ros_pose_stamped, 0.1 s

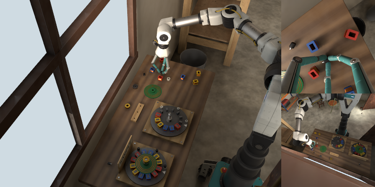R 648 -270 11, 0 0 -100, -84 -54 0, 7, tips 0 -11 199, 5 3 199, -11 7 199. Base. Camera 148 951 1386, 30 -56 -77, -89 -46 0
pose: {position: {x: 0.6478, y: -0.2695, z: 0.0114}, orientation: {x: -0.879, y: 0.478, z: 0.001, w: 0.001}}
gripper: {position: 0.0073}
thumb: {thumb_x: 0.0000, thumb_y: -0.0110, thumb_z: 0.1991}
index: {index_x: 0.0050, index_y: 0.0029, index_z: 0.1990}
middle: {middle_x: -0.0113, middle_y: 0.0069, middle_z: 0.1991}
base: {forward: 0.0000, left: 0.0000, turn_left: 0.000}

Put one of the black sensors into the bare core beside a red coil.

pose: {position: {x: 0.6476, y: -0.2697, z: 0.0263}, orientation: {x: -0.887, y: 0.462, z: -0.001, w: 0.007}}
gripper: {position: 0.0000}
thumb: {thumb_x: 0.0000, thumb_y: -0.0041, thumb_z: 0.1972}
index: {index_x: -0.0016, index_y: -0.0007, index_z: 0.1958}
middle: {middle_x: -0.0024, middle_y: 0.0011, middle_z: 0.1958}
base: {forward: 0.0000, left: 0.0001, turn_left: 0.000}
